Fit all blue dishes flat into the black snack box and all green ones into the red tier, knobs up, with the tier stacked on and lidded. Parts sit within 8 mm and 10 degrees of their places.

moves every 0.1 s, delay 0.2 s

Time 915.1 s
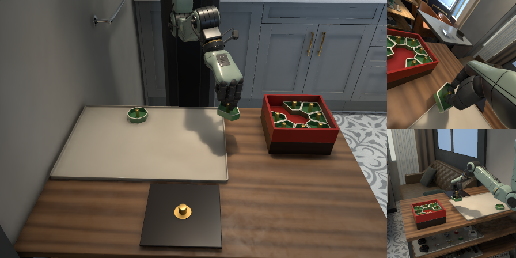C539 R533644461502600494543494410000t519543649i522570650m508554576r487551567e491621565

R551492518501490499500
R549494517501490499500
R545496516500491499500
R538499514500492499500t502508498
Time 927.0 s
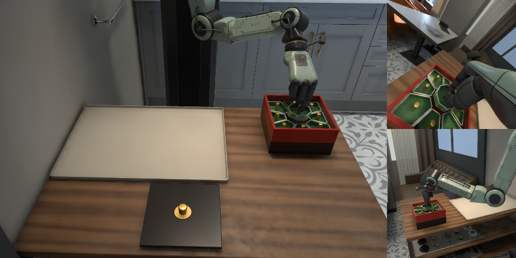C539 R585648462501599489502489401000t520542648i521569651m508554576r487551567e514616550

hold
hold
hold
R499503499501501500500
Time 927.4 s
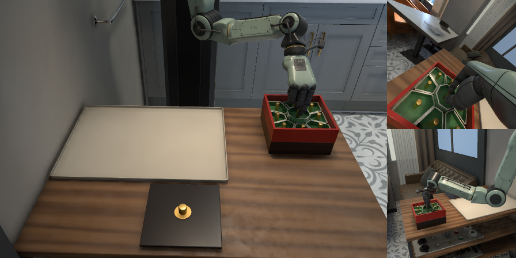C539 R585652462501599489502489401000t520542649i522569651m508554576r486552567e514617550

R499507499502503500500
R500508499
R500507500t501506499i501494498
R500505500t500502499i500498499
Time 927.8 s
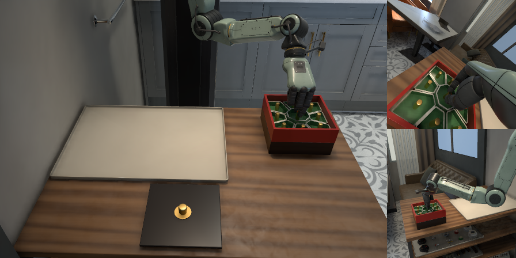C539 R585654462501600491500491400000t520542649i522569651m508554576r486552567e514616549

R500503500t500500499i500501500
Rt500499500
Rt500499500i500501500
Rt500499500
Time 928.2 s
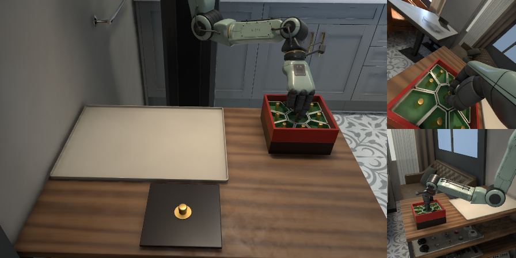C539 R585656462501600491500491400003t520540649i522571651m508554576r486552567e514616550

Rt500497500i499503500
Rt500495500i499505500m500499503r500499503
Rt500497500m500500505r501497507
Rt500499500m500497507r501497508
R500498500t500501500m500499508r500498508
R500493500m500501505
